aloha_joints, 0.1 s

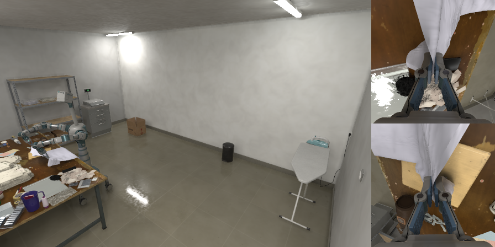R joints 115 46 -115 73 -65 104 -65, 512 -363 963, -37 0 -93, 93 -1 -37, 2. L joints 118 32 -118 77 126 -97 -52, 514 220 972, -37 0 -93, -93 0 37, 2. Torso joints 289. Base. Camera 1141 2916 2205, -74 -58 -34, -61 79 0
[2.057, 0.567, -2.055, 1.348, 2.190, -1.697, -0.910, 0.02, 2.011, 0.804, -2.007, 1.281, -1.138, 1.818, -1.143, 0.02, 0.289, 0.000, 0.000, 0.000]

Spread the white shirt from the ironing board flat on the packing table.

[2.041, 0.588, -2.088, 1.316, 2.160, -1.685, -0.979, 0.03, 1.970, 0.748, -1.992, 1.281, -1.124, 1.775, -1.090, 0.02, 0.289, 0.000, 0.000, 0.000]
